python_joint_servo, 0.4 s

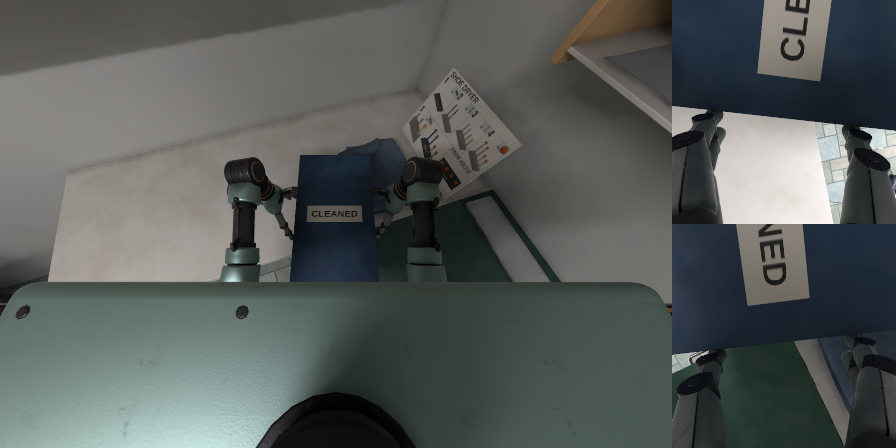R joints 5 -6 102 11 -107 8, 442 -139 156, 0 28 -96, 100 -7 -2, 126, tips 0 -74 146, 12 74 146, -12 74 147. L joints 5 -4 102 13 -107 8, 441 149 154, 0 -29 -96, -100 -7 2, 126, tips 0 75 146, 12 -74 146, -12 -74 146. Torso joints 901. Base. Head 0 66. Camera 113 0 819, 41 0 -91, 0 -100 0
right.servo_j([0.093, -0.113, 1.784, 0.184, -1.866, 0.134])
right.gripper.move(0.126)
right.move_thumb(0.000, -0.074, 0.146)
right.move_index(0.012, 0.074, 0.146)
right.move_middle(-0.012, 0.074, 0.147)
left.servo_j([0.093, -0.075, 1.779, 0.229, -1.865, 0.145])
left.gripper.move(0.126)
left.move_thumb(0.000, 0.075, 0.146)
left.move_index(0.012, -0.074, 0.146)
left.move_middle(-0.012, -0.074, 0.146)
torso.move(0.901)
base.move(0.000, 0.000, 0.000)
head.move(0.000, 1.149)

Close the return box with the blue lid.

right.servo_j([0.091, -0.119, 1.783, 0.186, -1.862, 0.144])
right.move_thumb(0.000, -0.073, 0.146)
right.move_index(0.012, 0.072, 0.147)
right.move_middle(-0.012, 0.074, 0.146)
left.servo_j([0.091, -0.082, 1.780, 0.231, -1.860, 0.157])
left.move_thumb(0.000, 0.073, 0.146)
left.move_index(0.012, -0.072, 0.147)
base.move(-0.011, -0.009, -0.048)
